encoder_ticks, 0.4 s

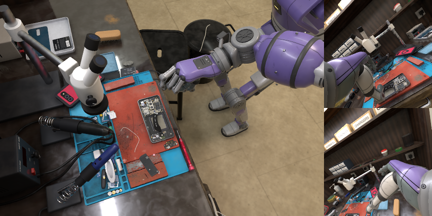R joints 83 52 -10 120 -105 68 -106, 546 -156 328, 21 85 -47, 98 -17 13, 96, tips 15 -12 123, 21 106 124, 4 106 125, -13 107 122. L joints -22 108 42 139 12 -62 95, 531 244 119, 49 6 -87, -87 2 -49, 34, tips 15 -13 109, 15 -80 111, 6 -44 74, -10 -40 66. Torso joints 280. Camera 692 598 676, -18 -48 -86, -95 32 1
2997,2637,1932,3414,852,2816,840,96,15,-12,123,21,106,124,4,106,125,-13,107,122,1802,3282,2526,3632,2183,1342,3130,34,15,-13,109,15,-80,111,6,-44,74,-10,-40,66,280

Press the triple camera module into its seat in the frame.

2997,2637,1932,3414,851,2816,840,96,15,-12,123,21,106,124,4,106,125,-13,107,122,1797,3279,2526,3637,2167,1337,3136,34,15,-14,110,15,-80,111,6,-44,75,-10,-40,66,280
